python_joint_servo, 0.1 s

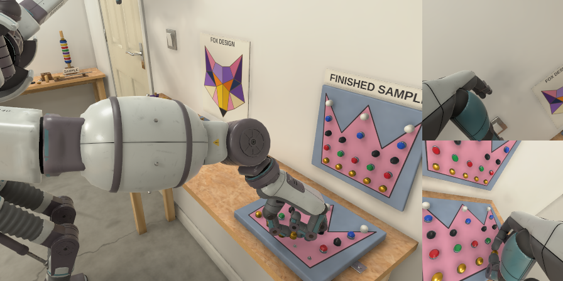R joints 120 95 -103 92 63 -50 47, 597 -808 880, -2 0 -100, 78 -62 -1, 1, tips 24 43 133, 27 72 135, 9 56 78. L joints 149 47 -72 133 73 -101 80, 561 93 1345, 36 3 -93, -93 1 -36, 119, tips 22 14 152, 30 -130 154, 6 -130 154. Torso joints 408. Base. Camera 249 -1147 1346, 39 80 -46, 89 -45 -3
right.servo_j([2.099, 1.664, -1.806, 1.601, 1.096, -0.869, 0.824])
right.gripper.move(0.001)
right.move_thumb(0.024, 0.043, 0.133)
right.move_index(0.027, 0.072, 0.135)
right.move_middle(0.009, 0.056, 0.078)
left.servo_j([2.606, 0.812, -1.265, 2.318, 1.279, -1.771, 1.403])
left.gripper.move(0.119)
left.move_thumb(0.022, 0.014, 0.152)
left.move_index(0.030, -0.130, 0.154)
left.move_middle(0.006, -0.130, 0.154)
torso.move(0.408)
base.move(0.000, 0.000, 0.000)

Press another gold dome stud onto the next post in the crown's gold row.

right.servo_j([2.087, 1.660, -1.813, 1.586, 1.087, -0.845, 0.834])
right.gripper.move(0.000)
right.move_thumb(0.026, 0.054, 0.128)
right.move_index(0.029, 0.063, 0.130)
right.move_middle(0.009, 0.056, 0.079)
